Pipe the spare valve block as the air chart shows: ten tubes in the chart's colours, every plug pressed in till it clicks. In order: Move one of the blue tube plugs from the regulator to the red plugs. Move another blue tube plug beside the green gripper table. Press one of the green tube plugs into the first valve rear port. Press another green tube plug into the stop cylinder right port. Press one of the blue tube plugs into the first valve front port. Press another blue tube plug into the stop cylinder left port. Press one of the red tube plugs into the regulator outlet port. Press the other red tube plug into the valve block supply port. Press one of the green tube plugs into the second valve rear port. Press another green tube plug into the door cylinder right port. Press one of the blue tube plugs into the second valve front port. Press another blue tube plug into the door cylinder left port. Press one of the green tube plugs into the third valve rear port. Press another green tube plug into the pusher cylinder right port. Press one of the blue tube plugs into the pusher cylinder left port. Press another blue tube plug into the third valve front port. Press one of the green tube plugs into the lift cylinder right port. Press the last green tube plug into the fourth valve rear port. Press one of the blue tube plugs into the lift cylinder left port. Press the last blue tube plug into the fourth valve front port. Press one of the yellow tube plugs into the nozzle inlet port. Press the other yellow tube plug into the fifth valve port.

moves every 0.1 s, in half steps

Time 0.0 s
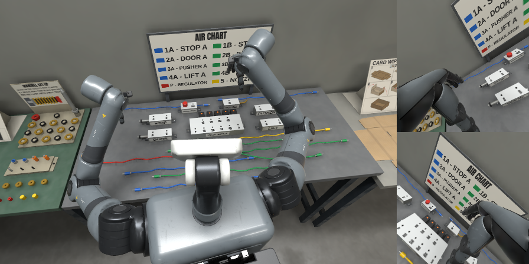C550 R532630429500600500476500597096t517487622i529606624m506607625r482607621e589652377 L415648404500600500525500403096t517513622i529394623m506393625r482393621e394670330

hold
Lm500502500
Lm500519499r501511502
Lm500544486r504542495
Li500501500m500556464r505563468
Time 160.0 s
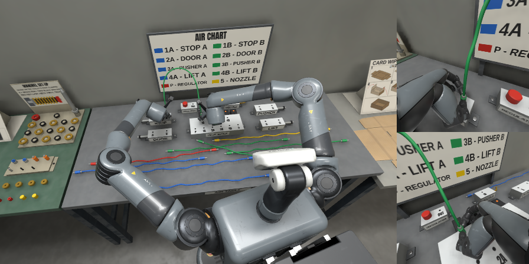C550 R498695438442576529560516578001t518533608i525557610m506545563r486543555e587619390 L449700449538584539578493438002t518467608i525444609m506455563r486457556e431635331

Lt500502500i500498500
Lt500502500i500498500
L502500500t500503500i500498500
L498498498t500506500i501492500m500501503r500501503
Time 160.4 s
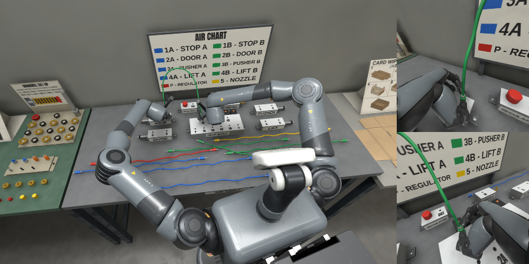C550 R497695439442576529560516578001t518533608i525557610m506545563r486543555e587619390 L449700449538584539578493438005t517470608i525441610m506455563r486457556e431635331

L496494496t500504500i501492499m500501507r500502506
L491488491498500498500t500501499i500495499m500502507r500503506
L483482487m500501507r500502506
L475476482498500496500i500501500m500500505r500501505
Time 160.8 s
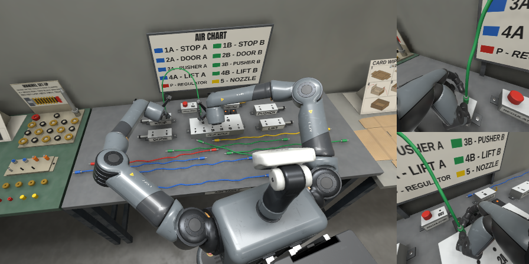C550 R497695439442576529560516578001t518533608i525557610m506545563r486543555e587619390 L447697447539584538578492438011t517473608i526434609m506457571r487460563e430635329

L471470480499502492500
L470466474503504488500
L470462468507506484500m500500501
L475464458507514484500
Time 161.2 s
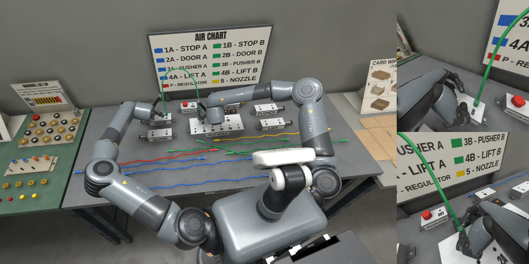C550 R497695439442576529560516578001t518533608i525557610m506545563r486543555e587619390 L441690441547579539576487436010t517473607i526435609m506456574r487460566e425636320

Rt502511495i499488491r500500501 L481470453507522486500
L489480453507526490500
L495490458504526494500
L500496470502520496500
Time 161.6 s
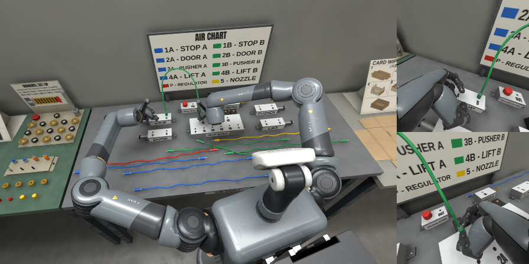C550 R497695438442576529560516578001t518534608i525557609m506545563r486543556e587619390 L439685431558575533563485424010t517472607i526435609m506456575r487460566e420640308

L503498482500512498500
L503500490500508498500
hold
L500500498
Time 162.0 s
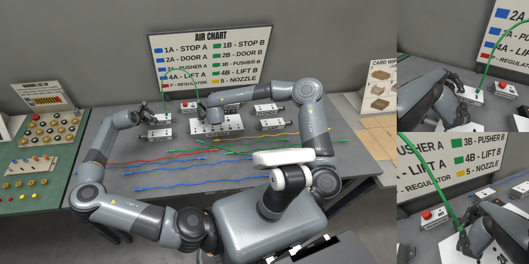C550 R497695439442576529560516578001t518533608i525557609m506545563r486543556e587619390 L439685428561574529557485420010t517472607i526435609m506456575r487460566e419642306

hold
hold
hold
R500506500506500498500
R498510502510500497500
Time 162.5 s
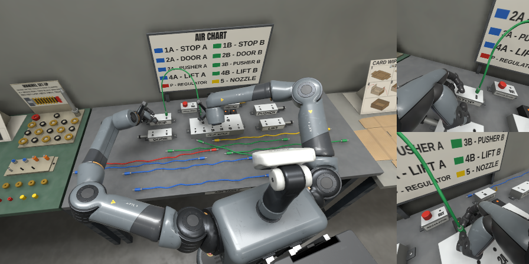C550 R497696439442576530560515578001t517533608i525557609m506545563r486543556e587619390 L439685428561574529557485420010t517472607i526435609m506456575r487460566e419642306

R498508500508500499500
R498504500
R500504500
R502506500
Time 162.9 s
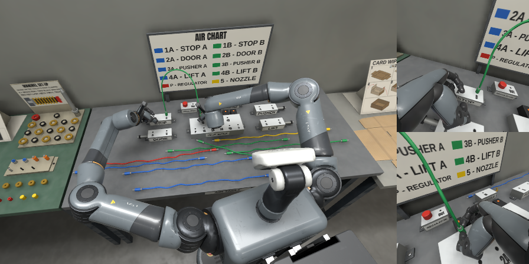C550 R497697439443575533560512579001t517533608i525557609m506545563r486543556e585619390 L439685428561574530557485420010t517472607i526435609m506456575r487460566e419642306

R500506500
R500506498
R500506500
R502508500t502512494i499487491
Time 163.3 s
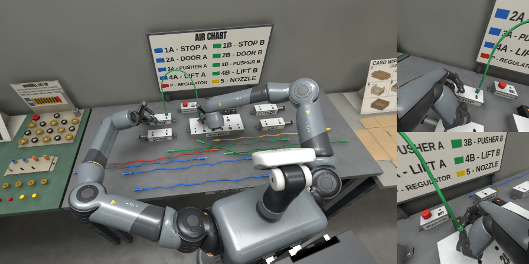C550 R497698439442575533560512579001t517533608i525557609m506545563r486543556e585619390 L439685428561574530557485420010t517472607i526435609m506456575r487460566e419642306

R504506498t503515493i499485490
R508506497t503517491i499483488
R510506495t504520490i499482486
R510506495t504522488i498480484
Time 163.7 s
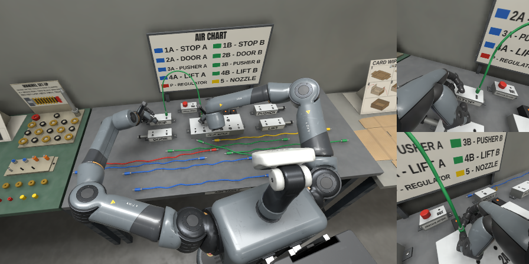C550 R498699438442575533560512579001t517533608i525557609m506545563r486543556e586619390 L439685428561574530557485420010t517472607i526435609m506456575r487460566e419642306

R508506497t505524487i498478483
hold
hold
R506506498t505524486
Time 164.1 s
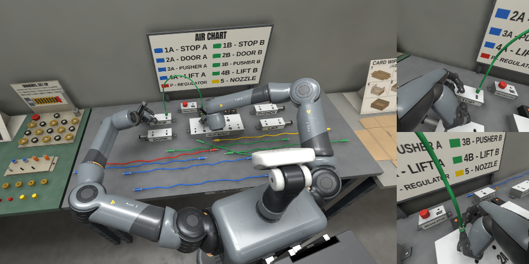C550 R498699438442575533560512579001t516533608i525557609m506545563r486543556e586619390 L439685428561574530557485420010t517472607i526435609m506456575r487460566e419642306

R504506498
R502504500
R500506502
R500508500
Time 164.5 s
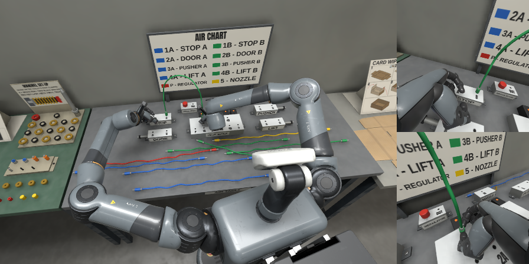C550 R498699438442575533560512579001t515534608i525557609m506545563r486543556e586619390 L439685428561574530557485420010t517472607i526435609m506456575r487460566e419642306

R502510500
hold
hold
hold
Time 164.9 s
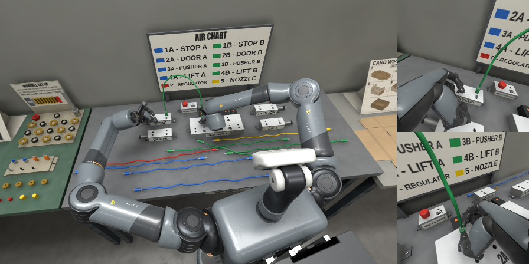C550 R498699438442575533560512579001t515534608i525557609m506545563r486543556e586619390 L439685428561574530557485420010t517472607i526435609m506456575r487460566e419642306

R504508500493502489500
R506508498487502481500
R504512500487500479500
R504518500489500481500e480502499
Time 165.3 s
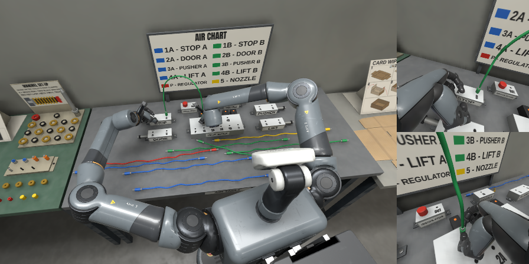C550 R498699438450582529562510578001t515534608i525557609m506545563r486543556e584620390 L439685428561574530557485420010t517472607i526435609m506456575r487460566e419642306

R504524500
R502524500
R502520500
hold
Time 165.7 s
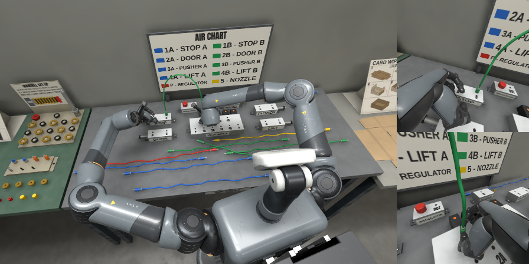C550 R498700438453584527562509578001t515534608i525557609m506545563r486543556e581620390 L439685428561574530557485420010t517472607i526435609m506456575r487460566e419642306

hold
hold
R502510500500500498500t507521488i498479484
R500502500500500500500t503510496i499490494
R500500500t500499500i500499500
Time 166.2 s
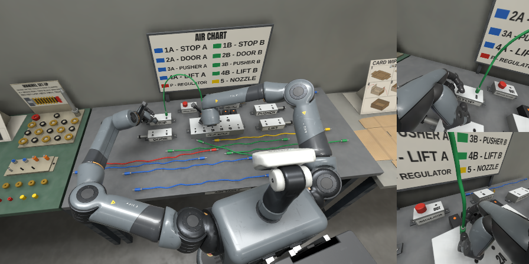C550 R498700438453584527562509578001t515534608i525557609m506545563r486543556e582620390 L439685428561574530557485420010t517472607i526435609m506456575r487460566e419642306

Ri500501500
Rt500498500i500502500
Rt500498500i500503500
R502498498t500496500i500504500 L500500498
R508494497t502494500i501507499m500499505r500498504 L500500494
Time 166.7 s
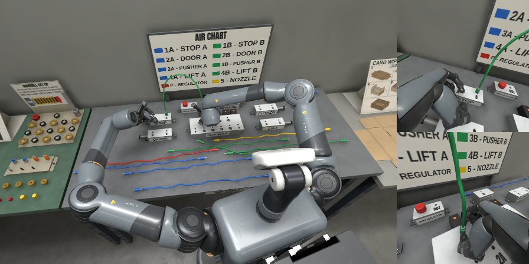C550 R498700438453584527562509578006t515531608i525560609m506545563r486543556e582619390 L439685428561574529557485420010t517472607i526435609m506456575r487460566e419642306

R515486493t502497500i501505500m500500506r500499505 L501500490498498500500
R521480489i500503500m500498508r500499505 L503498484498496500500
R529470486500500504500t501501500m500499507r500499505 L504496474500494502500
R536462481501500510500r500499505 L504498466500492502500
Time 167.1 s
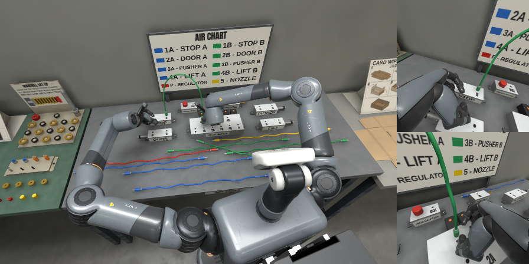C550 R503696436452584527562510578010t517528608i526565609m506544571r487542562e587616388 L439685425560574531560484421010t517472607i526435609m506456575r487460566e418640302

R538456469503500514500m500500503r500499504 L505498454500490500500
R540456453505500516500 L508496442500486500500
R535462432507500515500m500500501 L509494430500484500500
R530470414505500510500 L510494424498484500500
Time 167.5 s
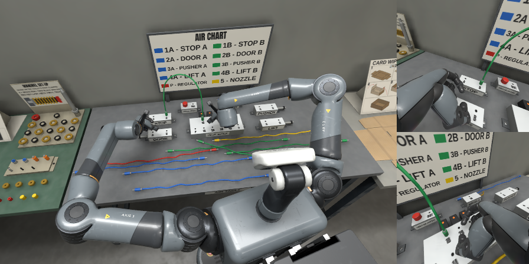C550 R511687426443576530561514578010t517528608i526565609m506543574r487541566e601611384 L441684413556574537567485428010t517472607i526435609m506456575r487460566e418637290

R533480408502498502500e532472468 L514496423496484504500
R542488413501496492500 L519496427495486508500t500502500i500498500
R565494435499492480500 L531496438491492515500
R587496462496490470500 L540496451486498521500t500503500i500497500
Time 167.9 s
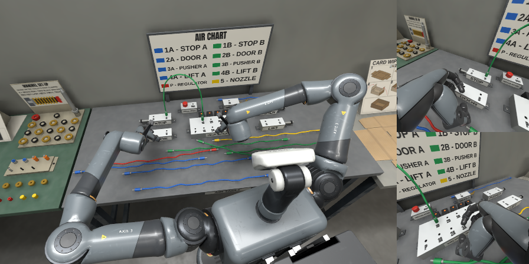C550 R521684408446578530558510580010t517528608i526565609m506544574r487541566e610606377 L445683398548578540575487435012t517474607i526434609m506456575r487460566e421636276

R607496490495486462500 L549496463484504527500t500503500i500497500
R620496507495484456500e603524457 L554494472482506533500i500497500
R627498513495484454500e606536450 L556496474481508535500t500503500i500497500
R629498513495484454500e604552447 L556496474481508535500t500503500i500497500e499478546
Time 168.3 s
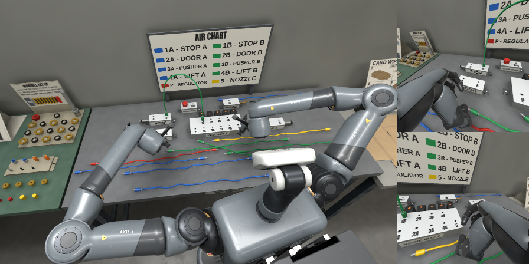C550 R546683408468592523550496586010t517528608i526565609m506544575r487541566e632611368 L455683390530591529575496434017t517477607i526430609m506456575r487460566e421634279

R629496513496484452500e598566445 L556494472479508535500t500504500i500496500
R631496516494484451500e590580442 L556494472479508535500i500498500
R627498517489484455500e580596442 L556498474482508533500t500504501i500496500
R621498517487486459500 L554498476482508533500
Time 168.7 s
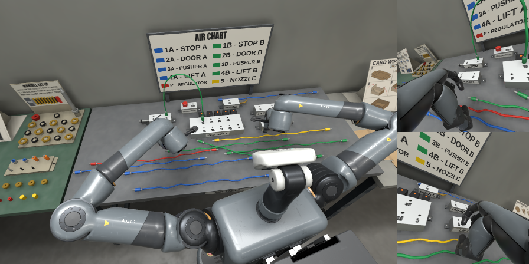C550 R570683410494598517537486592010t517528608i526565609m506544575r487541566e652629355 L465682384510598517572504431022t517480607i526427609m506456575r487460566e422628292

R609498514489488463500 L548496479484508529500t500504500i500496500
R589498511492490471500 L537496483486506523500i500498500
R562500506495492480500 L525498486491504515500t500502500
R536498505497496486500 L515500491493502510500i500499500
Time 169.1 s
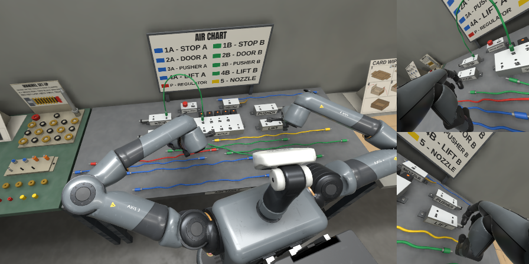C550 R593682413516598511525485596010t517528608i526565609m506544575r487541566e660644344 L474682380491599506567511426028t517484607i527423609m506456575r487460566e425624304

R516500501499498492500 L506502496
R506500502
L500500500
hold
